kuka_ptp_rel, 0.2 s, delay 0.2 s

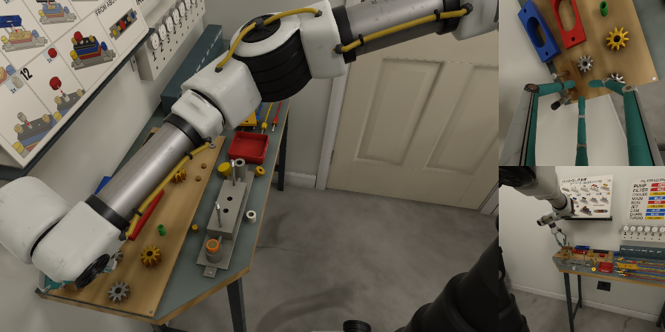R joints 72 -4 -98 57 58 -80 -57, 704 54 60, 27 -24 -93, -52 78 -35, 33, tips 0 -23 200, 20 12 199, -20 11 199. Torso joints 504. Base. Camera 314 303 663, 17 -67 -72, -98 -21 -3

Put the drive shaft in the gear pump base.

PTP_REL {A1 -0.26, A2 -3.41, A3 -0.17, A4 -7.65, A5 1.15, A6 2.06, A7 -3.82}
GRIP(32.5)
